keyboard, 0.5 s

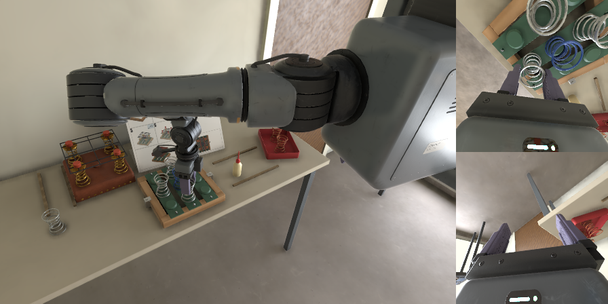R 508 663 814, -13 94 32, -99 -12 -4, 94. L -93 678 670, 0 100 0, 20 0 98, 46. Base. Camera 773, 3 62 78, 100 -5 0

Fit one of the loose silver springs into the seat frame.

L> a1 f3 z23
